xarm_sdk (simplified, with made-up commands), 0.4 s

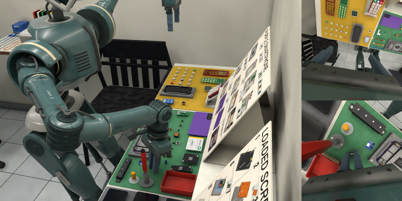R 424 -230 21, -12 -12 -99, -73 68 0, 13. L 365 337 320, 0 0 -100, 0 -100 0, 110. Base. Camera 698 -992 759, -28 81 -51, 95 29 -7
right.set_servo_cartesian([424.0, -229.9, 20.8, 179.9, -9.8, -132.7])
right.set_gripper_position(103)
left.set_servo_cartesian([365.0, 337.4, 320.3, -180.0, 0.0, 0.1])
left.set_gripper_position(850)
base.move(0.0, 0.0, 0.0)

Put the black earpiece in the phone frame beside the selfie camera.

right.set_servo_cartesian([413.4, -194.1, 70.3, 180.0, -9.7, -125.6])
right.set_gripper_position(84)
left.set_servo_cartesian([364.9, 337.5, 320.3, -180.0, 0.0, 0.1])
base.move(-0.1, 0.0, 0.0)
